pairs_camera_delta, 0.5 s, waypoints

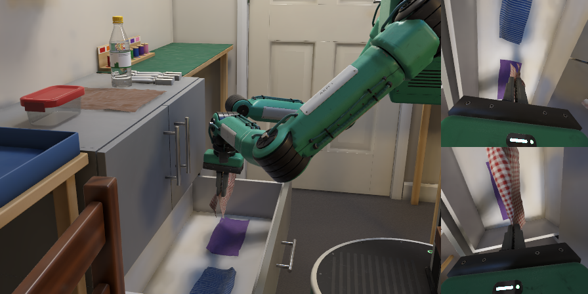R 41 69 1668, -8 94 34, -97 -15 19, 3. L 3 132 1488, -7 94 33, -97 -14 19, 4. Base. Camera 1127, 0 -95 -32

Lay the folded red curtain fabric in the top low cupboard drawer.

R: position x=-33 y=+113 z=+48 rotation rx=+1.3 ry=-2.1 rz=+6.2 grip=+1 | L: position x=-34 y=+113 z=+47 rotation rx=+1.4 ry=-2.2 rz=+6.5 grip=-4 | base forward=+0 left=+0 turn_left=+0.0
